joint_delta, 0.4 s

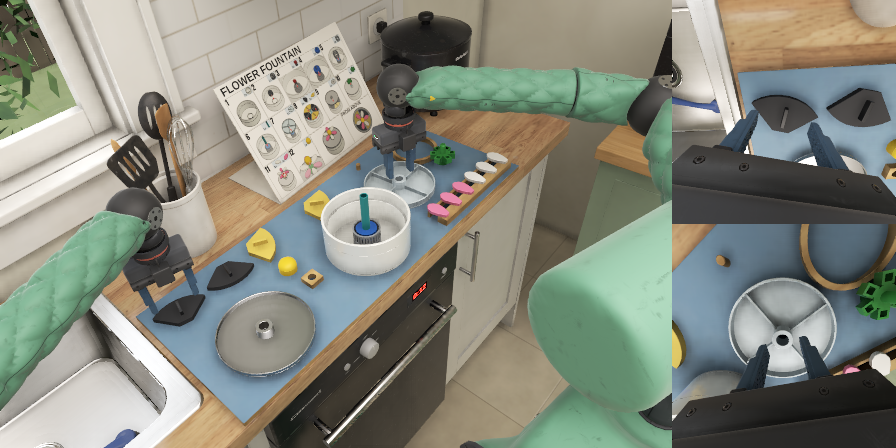R joints 95 40 -88 98 -85 95 -122, 809 -151 66, 0 0 -100, 0 -100 0, 43. L joints 114 67 -110 113 99 -88 50, 695 406 60, 0 0 -100, 9 -100 0, 70. Torso joints 552. Camera -57 337 799, 70 -26 -67, -42 -90 -10

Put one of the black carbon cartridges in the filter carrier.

R483499494503485485502500 L500499500500500500500500
